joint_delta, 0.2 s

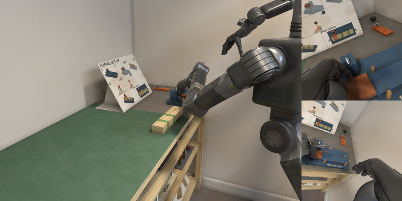R joints -12 145 32 127 101 -47 71, 397 -181 310, 0 0 -100, 100 0 0, 96, tips 15 -12 123, 21 106 124, 4 106 125, -13 107 122, -28 104 102. L joints 50 4 -50 83 6 -87 84, 584 -13 57, 17 -30 -94, -87 -49 0, 29, tips 16 -16 124, 16 -75 125, 6 -45 63, -10 -43 56, -22 -41 51. Torso joints 319. Base. Camera -404 987 498, 76 -57 -32, -60 -80 0

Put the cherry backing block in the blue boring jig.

L476516499526483536517485t502477495i502523494m500500500r500500500l500500500 B500500500
